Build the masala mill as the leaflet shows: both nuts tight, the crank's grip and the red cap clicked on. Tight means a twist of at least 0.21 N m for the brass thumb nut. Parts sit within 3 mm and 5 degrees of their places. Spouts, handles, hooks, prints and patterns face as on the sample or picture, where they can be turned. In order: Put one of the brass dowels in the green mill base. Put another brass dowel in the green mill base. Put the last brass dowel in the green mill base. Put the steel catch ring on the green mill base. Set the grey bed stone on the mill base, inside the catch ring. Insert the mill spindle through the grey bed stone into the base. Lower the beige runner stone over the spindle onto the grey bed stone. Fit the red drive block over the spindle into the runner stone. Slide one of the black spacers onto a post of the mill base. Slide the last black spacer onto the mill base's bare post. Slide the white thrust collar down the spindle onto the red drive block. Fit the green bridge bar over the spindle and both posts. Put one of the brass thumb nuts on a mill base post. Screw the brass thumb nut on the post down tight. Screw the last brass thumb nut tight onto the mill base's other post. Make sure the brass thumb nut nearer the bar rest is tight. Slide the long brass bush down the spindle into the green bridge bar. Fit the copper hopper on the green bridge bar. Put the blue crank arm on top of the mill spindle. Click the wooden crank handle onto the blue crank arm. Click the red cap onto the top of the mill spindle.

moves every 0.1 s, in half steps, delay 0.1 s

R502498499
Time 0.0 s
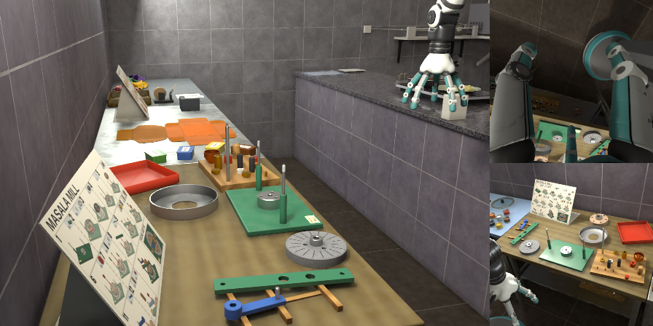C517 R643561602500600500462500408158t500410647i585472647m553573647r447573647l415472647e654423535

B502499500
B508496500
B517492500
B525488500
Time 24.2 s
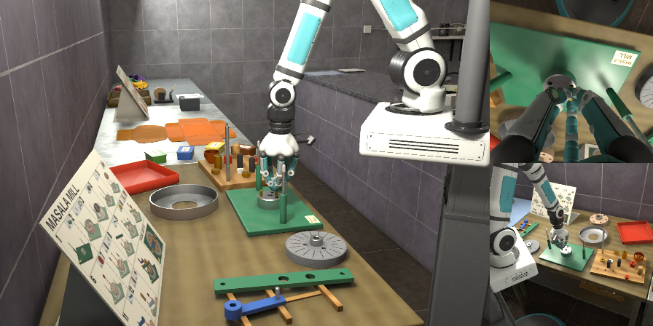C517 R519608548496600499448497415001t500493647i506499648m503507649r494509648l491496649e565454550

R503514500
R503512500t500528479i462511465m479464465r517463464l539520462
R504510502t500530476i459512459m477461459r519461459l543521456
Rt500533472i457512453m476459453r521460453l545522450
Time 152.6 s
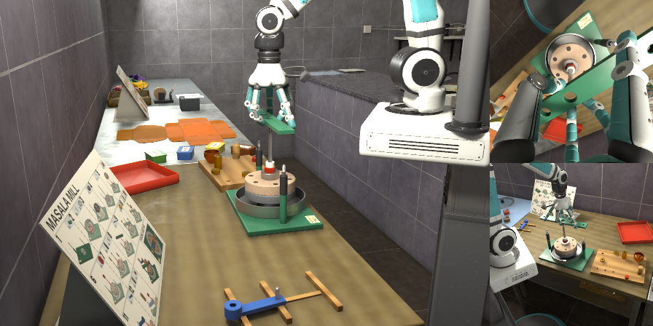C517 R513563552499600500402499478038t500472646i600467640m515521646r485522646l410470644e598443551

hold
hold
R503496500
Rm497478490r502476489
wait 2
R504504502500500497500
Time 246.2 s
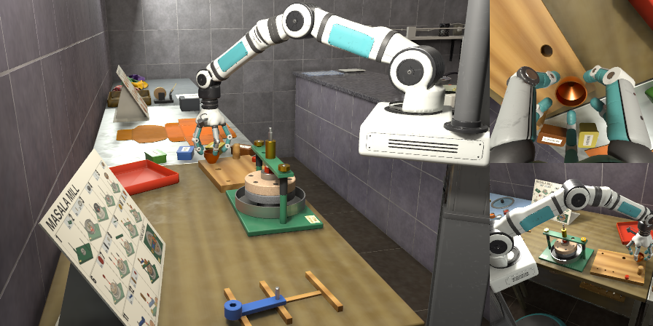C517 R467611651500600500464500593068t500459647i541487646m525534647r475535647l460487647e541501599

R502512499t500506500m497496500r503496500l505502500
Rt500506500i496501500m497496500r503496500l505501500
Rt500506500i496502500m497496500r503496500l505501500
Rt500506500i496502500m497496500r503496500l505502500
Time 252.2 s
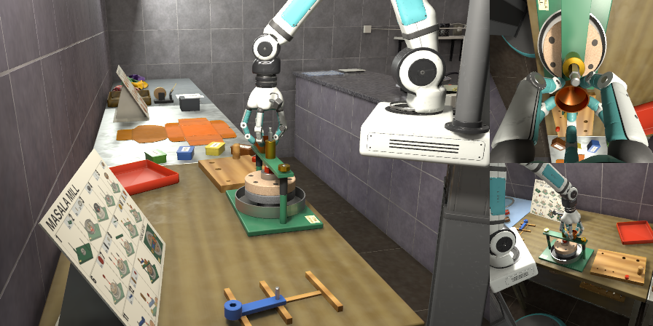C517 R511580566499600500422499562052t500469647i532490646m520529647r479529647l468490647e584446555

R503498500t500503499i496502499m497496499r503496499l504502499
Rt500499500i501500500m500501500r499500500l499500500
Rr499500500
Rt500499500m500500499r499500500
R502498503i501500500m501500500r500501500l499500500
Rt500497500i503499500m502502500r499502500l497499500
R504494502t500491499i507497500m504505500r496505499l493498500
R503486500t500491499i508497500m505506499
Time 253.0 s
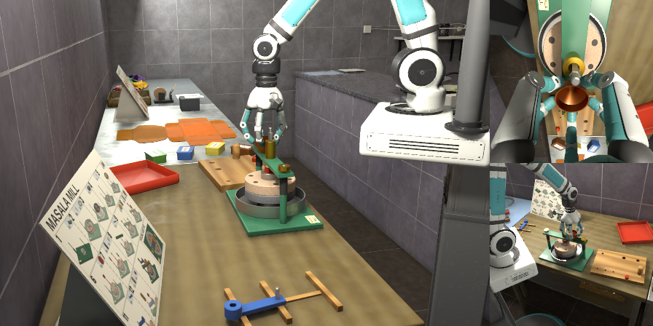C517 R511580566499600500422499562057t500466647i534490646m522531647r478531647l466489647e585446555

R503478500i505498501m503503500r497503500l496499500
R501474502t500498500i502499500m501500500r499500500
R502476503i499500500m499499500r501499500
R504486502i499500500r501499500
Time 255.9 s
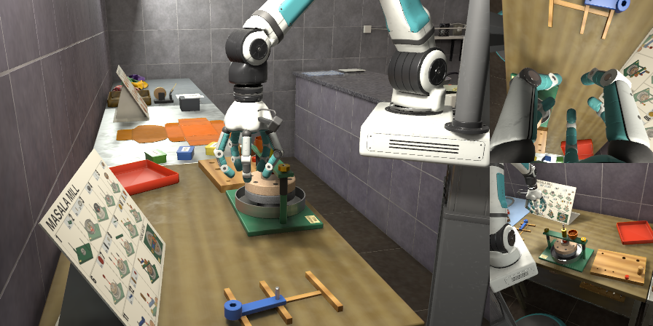C517 R498577476500600500408500538061t500462646i537488646m522531646r477531646l463488647e568457523

R487536403500490500500
R486538404498492501500
R487540406497492500500
R487544409497490500500
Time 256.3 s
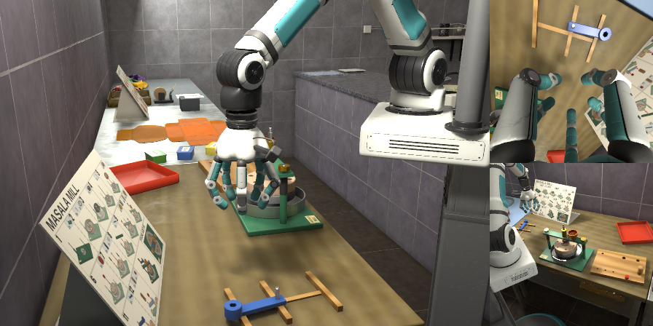C517 R495586455501600501405500532061t500462646i537488646m522531646r477531646l463488647e561468510

R488548410498490501500
R489556415498492501500
R488562420498494501500
R489568435498494501500
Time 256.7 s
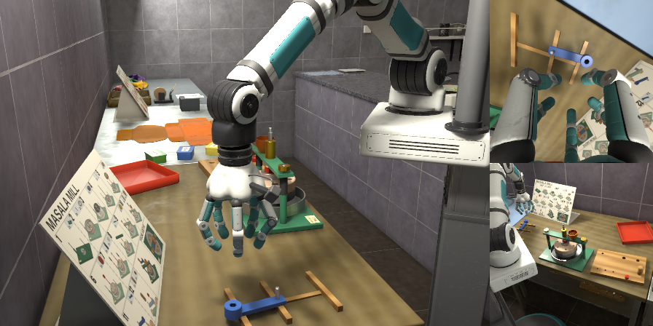C517 R492598436501600501403500526061t500462646i537488646m522531646r477531646l463488647e555484498

R493568452498494501500
R497556474
R501538489
R500520497
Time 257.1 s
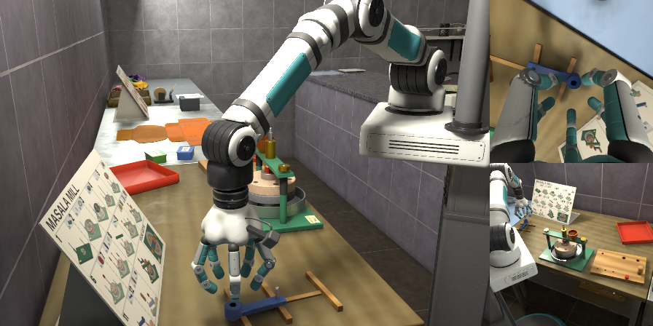C517 R491610428501600501403500523061t500462646i537488646m522531646r477531646l463488647e552496492

R501510502
hold
hold
hold
R502504499t500503500i498501500m498498500r501498500l503501500
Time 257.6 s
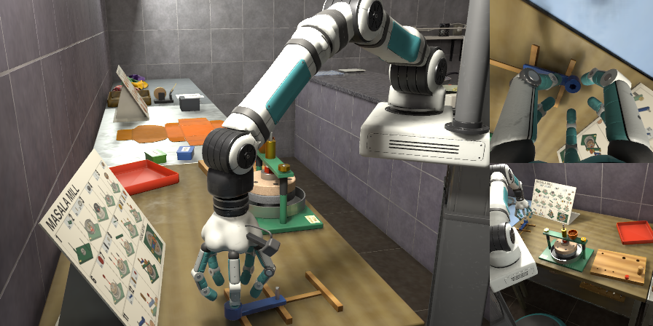C517 R491612428500600500403500523061t500462646i537488646m522531646r477531646l463488647e552497492

R502514496t500504500i497501500m497496500r502497500l505501500
R502522496t500504500
R502524499t500504500i496501500m498496500r502497500l505501500
R501522502t500504500m498496500r502497500l505502500
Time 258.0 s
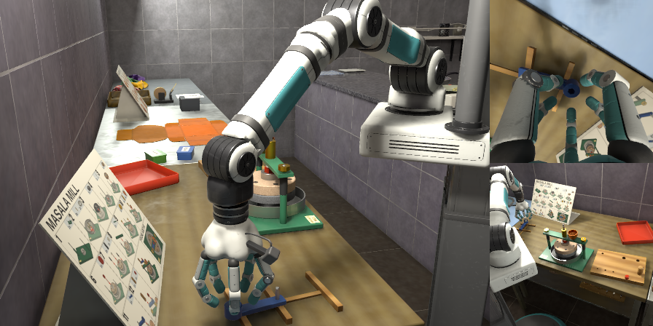C517 R491616427500600500403500523052t500466646i534489646m520527646r479528646l468489647e551501491

R501520502t500504500i497501500m497496500r502497500l505502500
R501516502498498501500t500504500i497501500r502497500l505502500
R501510502t500504500i497501500m497497500r502497500l505502500
R502504503500500500500t500504501i497501501m497496501r502497501l505502500
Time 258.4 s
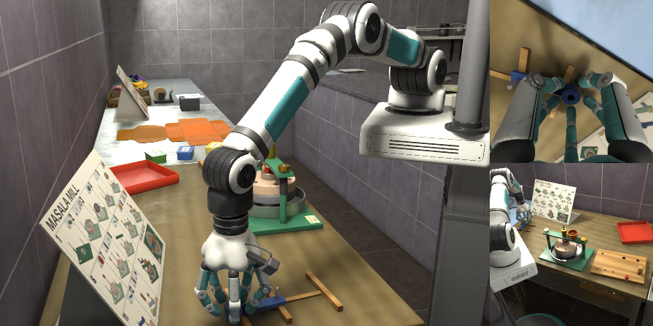C517 R490620427500600500403500522043t500471646i530490646m517523646r482525646l474492647e551503490

Rt500504500i497501500m497496500r502497500l505502499
R503498500t500505500i496501500m497496500r503496500l506502500
Rt500506500i495501500m496495500r503496500
Ri496501500r503496500l501499500
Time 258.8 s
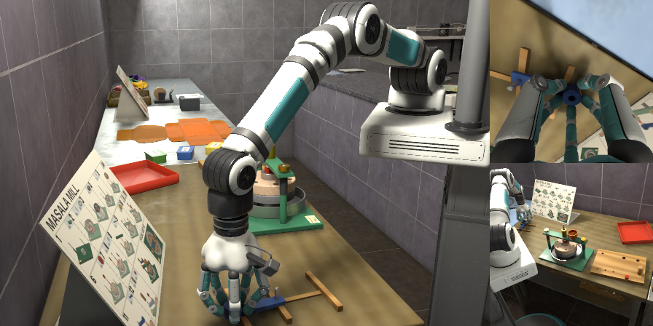C517 R491620427500600500403500523034t500476647i526491646m514520647r484521647l477494648e551503490

Rt500506499i496502500m500500499r503496500
Rt500501499i495502500r503496500
Rr503496500
Ri495501500r500500499
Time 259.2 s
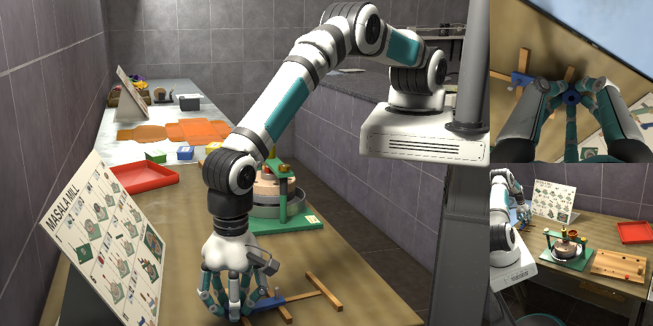C517 R490620427500600500403500523031t500477647i522493647m514520647r486519647l476494647e551503490

Rt500507497i494502497m496494497r505494496l509501496
Rt500515493i484505490m489485491r511485490l520505490
Rt500522488i474508482m484477484r517477482l529507482
R502496503t500521489i476508485m486479486r516478484l527504484
R502482506t500521488i476509484m485479485r517477483l529502483
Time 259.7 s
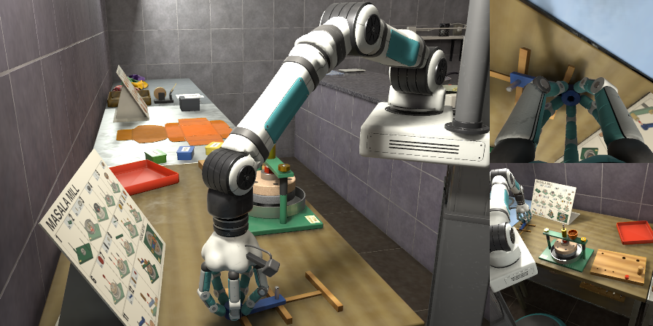C517 R491621427501600500403501523026t500478646i519493645m512517645r487517646l478497646e550503490

R502464509498502501500t500522487i475510483m485479484r517477482l530502482
R506438523498510501500t500520489i478510486m486482487r516479485l527500485
R511418540500516500500t500522487i476511483m485480485r517478482l530501482
R514412557500522500500l530500482
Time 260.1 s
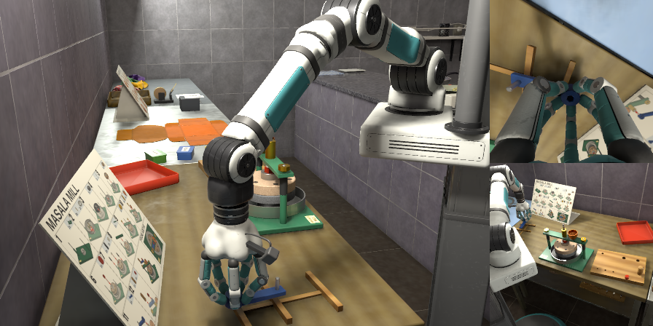C517 R491612431500600499404500528026t500478647i519492645m512516645r487516646l478497646e553492494

R517416570502528499500
R517422580502532499500i476512484m484481485l531499482
R518428585502534499500
R519434589502534499500t500523487l531498482
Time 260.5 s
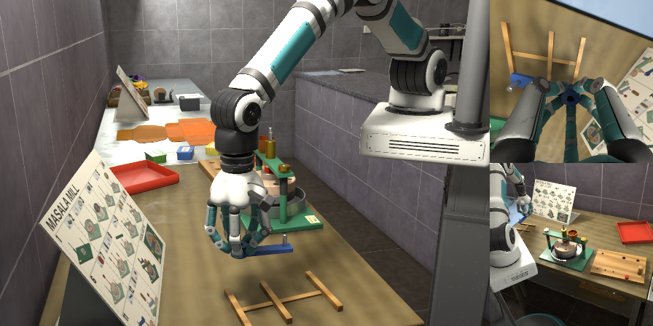C517 R494594446500600499412500547026t500478647i519492645m512516645r487516646l478497646e558473506

R520438591502536499500
R520442594500538500500i477512484l532497481
R520444594500538500500
R521446595502536499500l532496481
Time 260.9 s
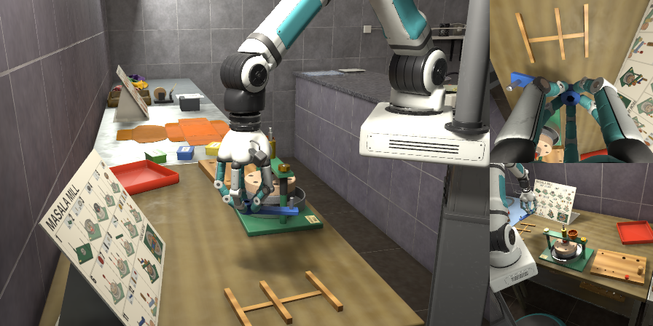C517 R498582466500600499428500569026t500478647i519492645m511516645r487516646l478497646e566460519

R520448594502536499500
R520450594502538499500t500523486i477513484l532495481
R521452595502538499500
R521456595502538499500l533494480
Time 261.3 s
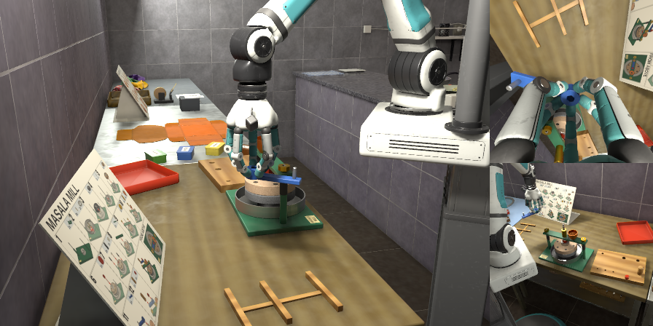C517 R502571486500600499450500587026t500478647i519492645m511516645r487516646l478497646e576451532

R520458594502536499500
R520460594502536499500i478513484l533493480
R520460594500538500500
R521464595500538500500t500524486r517478483l533492481
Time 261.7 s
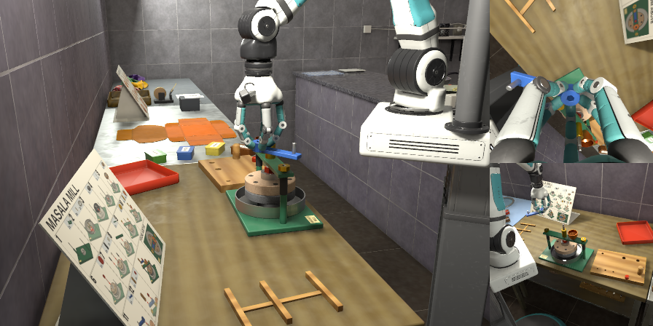C517 R505563507500600500476500597025t500478647i519492645m511516645r487516646l478497646e587445542

R521466595502536499500
R520468594502536499500i478513485m485482486l533491480
R520468594502536499500
R520470594500538500500
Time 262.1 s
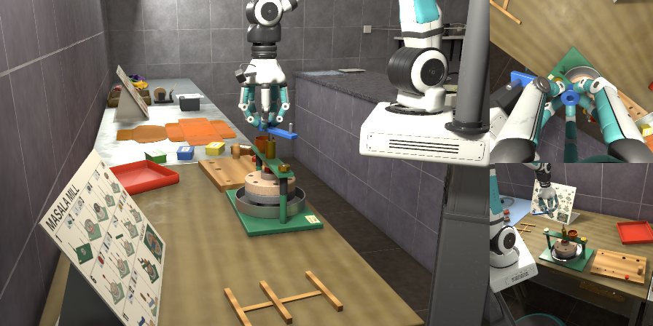C517 R509556527500600499504501600025t500478647i519492645m511516645r487516646l477496646e597443548

R522476592500538500500r518479483l534490480
R521486588502534499500
R516498579502530499500
R510510555500522500500t499524485i479514485l534489479
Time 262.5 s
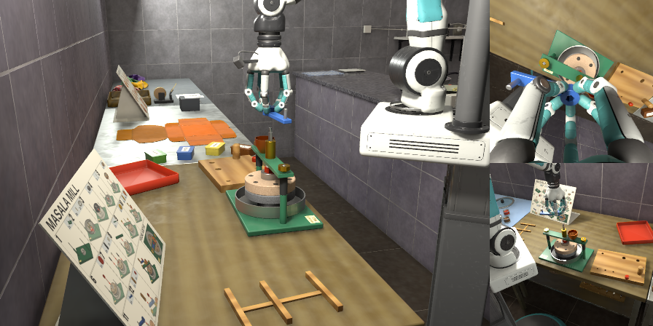C517 R513552546500600499531501595025t500478647i519492645m511516645r487516646l477496646e604442551

R508520532500512500500
R504518515
R504510505
hold
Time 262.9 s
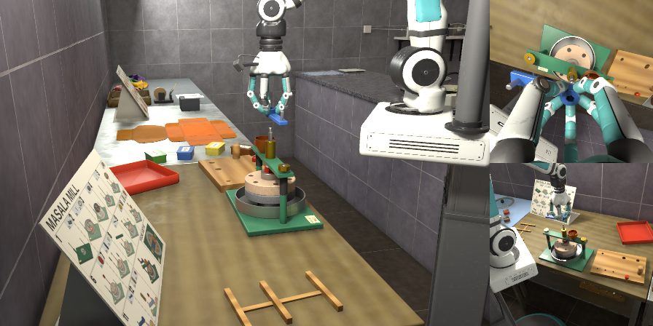C517 R514556553500600499538501592025t500477647i519492645m511516645r487516646l477496646e602442551

hold
R501498502500500500500
hold
R501500502
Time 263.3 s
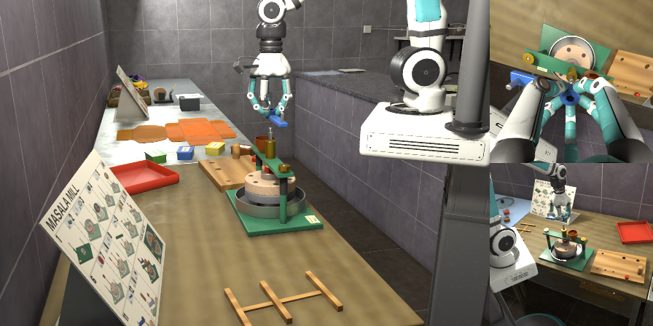C517 R514556553500600500538500592025t500477647i519492645m511516645r487516646l477496646e602442551

R502508503497502502500t499525484r518480483
R502520506495504504500
R502526506494504505500
R502524506495504507500
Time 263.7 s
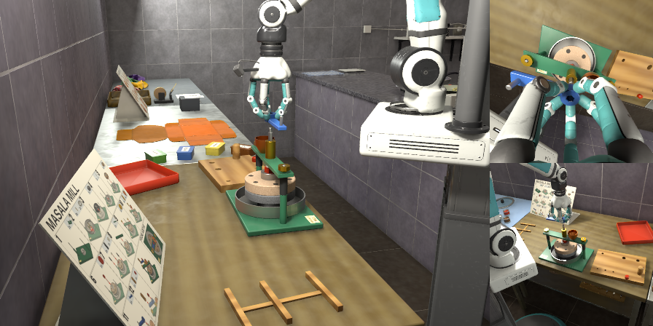C517 R514560553498600497540504592025t500477647i519493645m511516645r487516646l477496646e601442551

R502520503
R503516500498500501500t499525484i480514486r519480483
R501512502
R501512502
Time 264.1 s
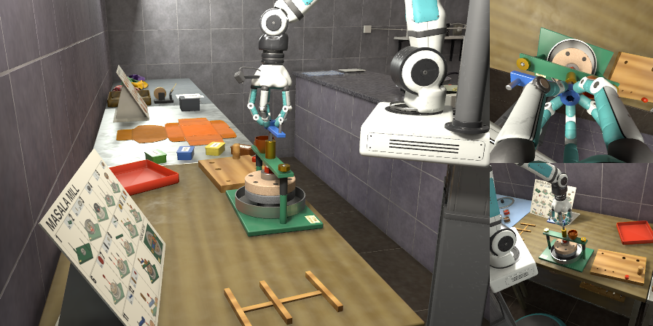C517 R514565553496600496541506591025t500477647i519493645m511516645r487516646l477496646e599443551

R504514502
R504512502
R501506502t499525484m486482487
Rt499526484
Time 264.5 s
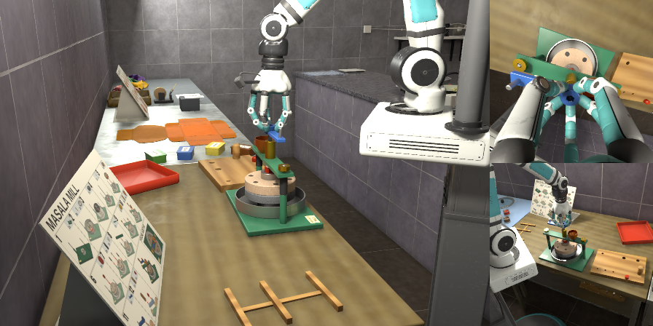C517 R514567553496600496541506591025t500477647i519493645m511516645r487516646l477496646e597443551

Rt499526484
Rt499526484i480514487
R504498502t499526484
R504506502t499526484
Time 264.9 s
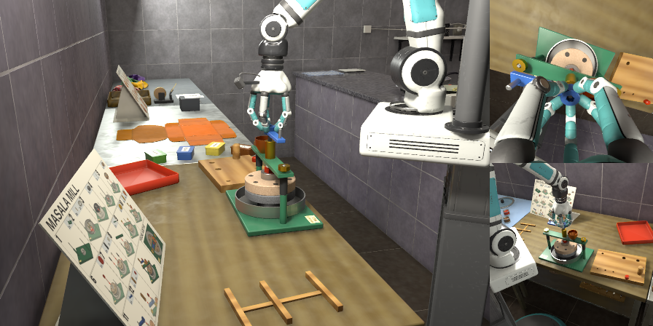C517 R514568553496600496541506591026t500478647i519493646m511516645r487516646l477496646e597443551

R503516500t499526484
R501520502t499526484
R501518502t499526484
Rt499526484
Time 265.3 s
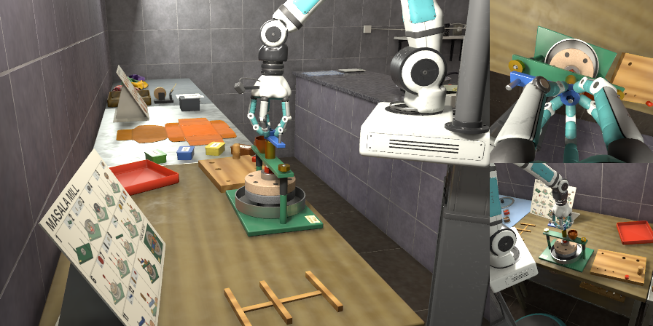C517 R514572553496600496541506591026t500478647i519493646m511516645r487516646l477496646e594443552

Rt499526484
Rt499526483
Rt498526483i481514486
Rt498526483
Rt498526483
R501500502t499521488i483509490m489486490r515484488l530492484
R501498502t500509496i494505497m495494497r506493496l512497495
Rt500499500i501500500m500500501r500500501l499500500
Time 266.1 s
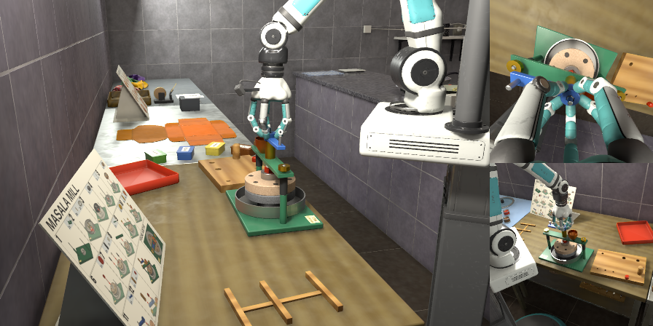C517 R514572553496600496541506591026t500477647i519492646m511516645r487516646l477496646e594443552

Rm500501500r500501500
Rt500499500l499500500
Rt500499499i500500499m500500499r500501499
Rt500498499i502500499m502502499r499502499l498500499
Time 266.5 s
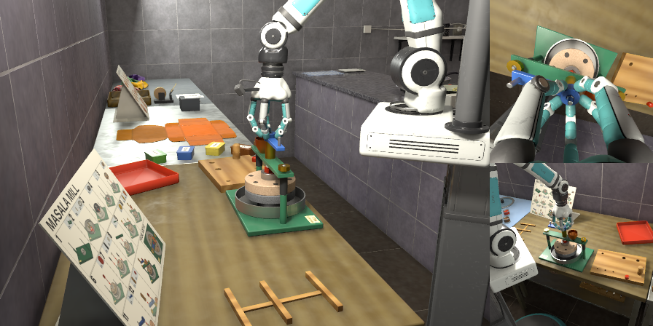C517 R514572553496600496541506591030t500475647i521492646m512518646r486518647l475495647e594443552

R503496500t500494500i507498500m505506500r496506500l494497500
R503494500t500491500i511498500m508510500r494509500l490495499
R502482503t500493500i509498501m506508501l493495500
R500468510m504505501r498505500l497497500
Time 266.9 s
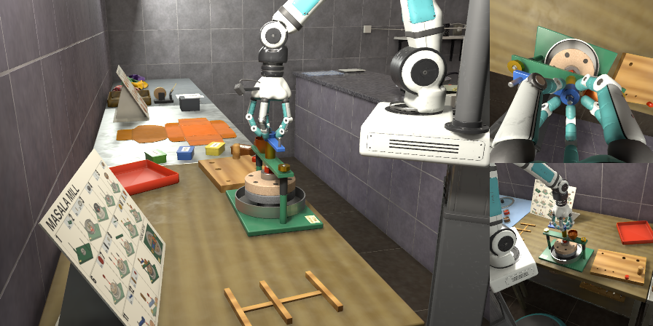C517 R514571553496600495541506591045t500468647i528490646m517524645r482524646l469492646e595443552

R498452532
R492444557
R485454581502500499500
R483472598l500499500
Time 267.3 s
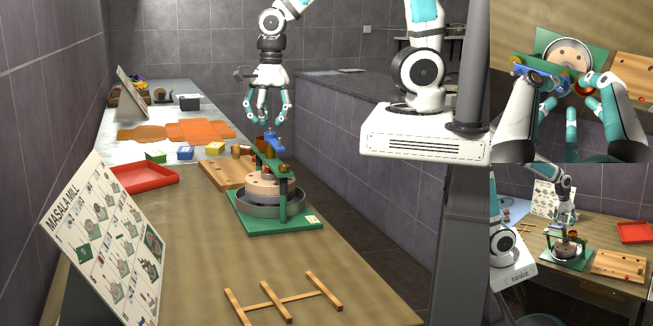C517 R512561562496600495541506591051t500466646i531490646m519527646r481527646l468490646e598443553

R479490606
R480500607502500499500
R482510606503500498500
R482516606
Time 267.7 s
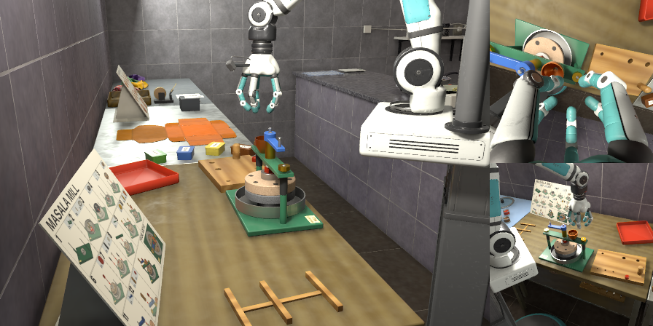C517 R507559584497600496541505591051t500466646i531490646m520527646r481527646l468489646e590445558

R480520604
R480522604503500500500
R482526603504500499500
R482530603
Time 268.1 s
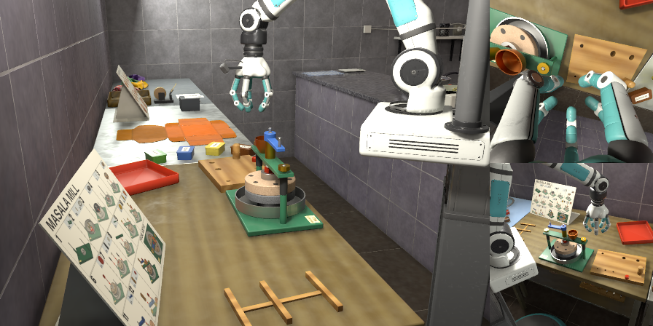C517 R502564607498600497541504591051t500466646i531490646m520527646r481527646l468489646e578449568

R482534600
R481536599503500500500
R483538598
R484542596502500499500
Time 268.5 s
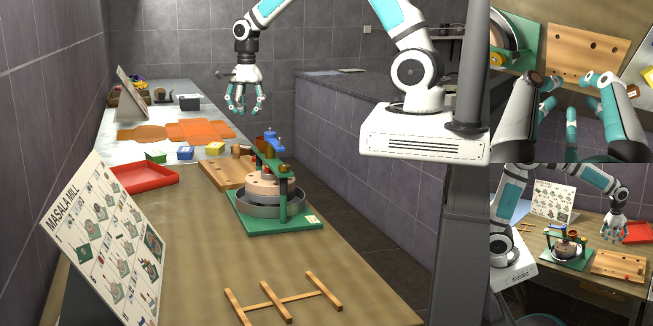C517 R497572629499600498541502591051t500466646i531490646m520527646r481527646l468489646e568458581

R484548594
R482554590503500500500
R483560585
R486566580504500499500
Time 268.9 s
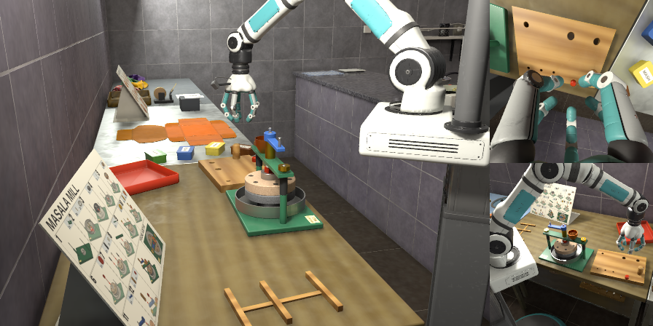C517 R493583649500600498541502591051t500466646i531490646m520527646r481527646l468489646e559472594

R488570565
R491572550
R493560531
R498542514
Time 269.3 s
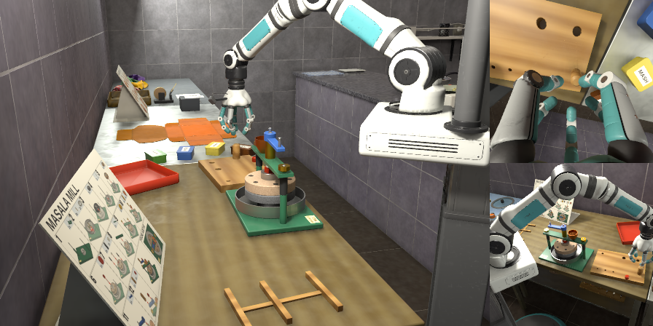C517 R490599663501600499541500591051t500466646i531490646m520527646r481527646l468489646e554485603

R501522504
R502510499
R502504499
hold
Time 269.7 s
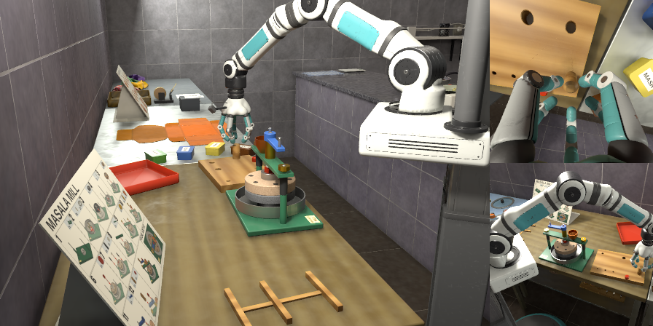C517 R490604664500600500541500591051t500466646i531490646m520527646r481527646l468489646e553488604

hold
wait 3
R500496497
hold
R502498496
